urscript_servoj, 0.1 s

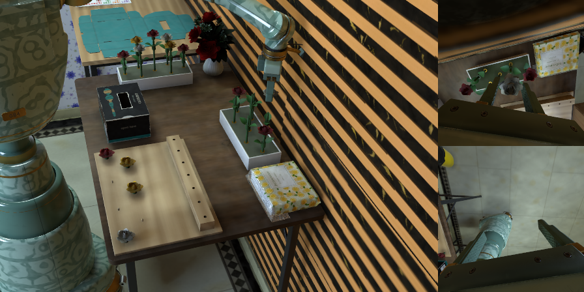R joints 63 67 -62 125 120 -118 95, 368 -298 283, 0 0 -100, 0 -100 0, 110. L joints 80 81 -93 59 123 -88 50, 367 679 224, 0 -1 -100, 74 -67 0, 46. Torso joints 400. Base. Camera 1339 -184 1040, -64 45 -62, 55 83 4
servoj([1.1062, 1.1628, -1.0863, 2.1896, 2.0879, -2.0628, 1.6615]) # right
rq_move(0) # right
servoj([1.3937, 1.4107, -1.6299, 1.0256, 2.1537, -1.5316, 0.8803]) # left
rq_move(148) # left
set_torso([0.400])
set_base([0.000, 0.000, 0.0000])

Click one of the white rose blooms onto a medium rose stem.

servoj([1.1071, 1.1610, -1.0870, 2.1882, 2.0883, -2.0640, 1.6623]) # right
servoj([1.3620, 1.3919, -1.6363, 0.9999, 2.1574, -1.4904, 0.8532]) # left
rq_move(176) # left
set_base([0.000, 0.000, 0.0002])
